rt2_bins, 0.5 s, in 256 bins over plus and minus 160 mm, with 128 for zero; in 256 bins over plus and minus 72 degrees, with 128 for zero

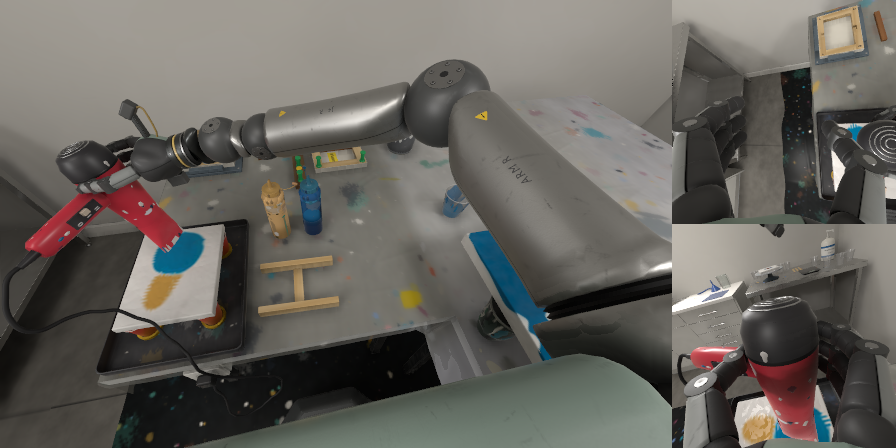R 580 330 333, 7 97 -21, 98 -11 -15, 71, tips 0 -46 145, 23 42 147, 0 43 147, -23 43 147. L 609 483 466, 61 21 -76, -9 -94 -33, 89, tips 0 54 145, 23 -52 147, 0 -52 147, -23 -53 147. Base. Camera 130 -12 646, 62 -13 -78, -19 -98 0

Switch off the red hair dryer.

0 127 123 127 128 128 128 141 128 128 128 128 128 128 128 128 128 128 128 128 128 128 128 128 128 128 73 128 128 128 128 128 128 128 128 128 128 128 128 128 128 128
